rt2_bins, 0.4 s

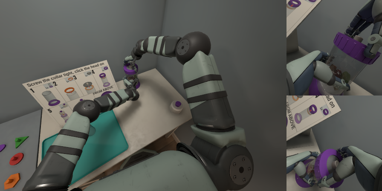R 671 -129 177, -1 1 -100, 83 55 0, 81, tips 14 -12 102, 18 94 101, 2 95 103, -11 93 101. L 672 -129 89, 74 -62 -25, -64 -77 1, 81, tips 12 9 103, 17 -86 105, 3 -85 106, -10 -85 103. Base. Head -20 54. Camera 124 -26 612, 55 -20 -81, -34 -94 0

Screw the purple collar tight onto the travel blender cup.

0 129 128 127 127 128 78 8 127 128 128 128 128 128 128 128 128 128 128 128 128 128 128 128 128 128 42 128 128 128 128 128 128 128 128 128 128 128 128 128 128 128 128 128
